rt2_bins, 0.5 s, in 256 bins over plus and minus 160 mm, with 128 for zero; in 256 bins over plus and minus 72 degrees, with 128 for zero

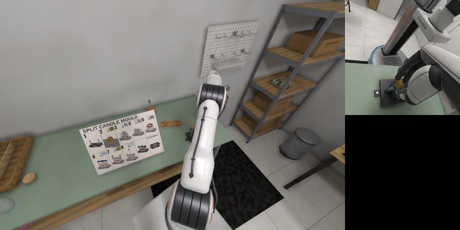R 375 -474 134, -1 0 -100, -70 72 0, 15, tips 16 43 176, 34 79 177, 8 80 177, -14 59 80, -31 59 73. Base. Head -36 45. Camera -1 117 842, 57 -42 -70, -59 -81 0

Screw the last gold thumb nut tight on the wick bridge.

0 129 129 128 128 128 85 253 130 128 127 128 128 128 128 128 128 128 129 127 128 128 128 128 128 128 128 128
